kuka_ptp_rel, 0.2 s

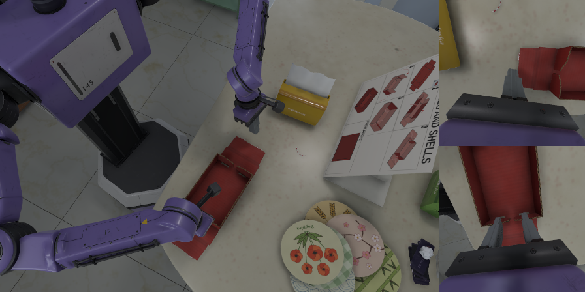R joints 69 43 104 94 57 95 -72, 525 -134 55, 0 27 -96, 100 3 1, 41. L joints 98 50 71 114 51 81 40, 505 173 70, 28 -2 -96, -7 -100 0, 0. Torso joints 668. Base. Camera 641 -220 814, -23 35 -91, 82 57 1

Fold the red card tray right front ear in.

R: GRIP(43.3)
L: PTP_REL {A1 -0.74, A2 -1.01, A3 -0.04, A4 -1.97, A5 1.88, A6 0.17, A7 -1.53}
